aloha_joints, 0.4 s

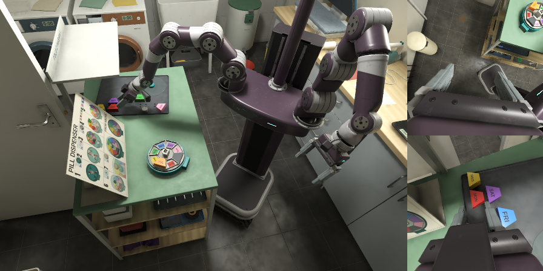R joints 65 43 40 74 -20 -22 11, 329 -690 70, 41 -57 -71, -81 -59 1, 44. L joints 32 2 -2 135 37 43 81, 350 258 308, 33 -28 -90, -64 -77 1, 94. Torso joints 795. Base. Camera 912 164 1009, -54 -30 -79, -54 84 4
[0.557, 0.029, -0.038, 2.363, 0.651, 0.759, 1.422, 1.00, 1.128, 0.743, 0.690, 1.290, -0.351, -0.383, 0.190, 0.47, 0.795, 0.000, 0.000, 0.000]

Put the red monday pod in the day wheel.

[0.557, 0.029, -0.038, 2.363, 0.650, 0.757, 1.423, 1.00, 1.159, 0.803, 0.648, 1.258, -0.460, -0.378, 0.259, 0.47, 0.795, 0.000, 0.000, 0.000]
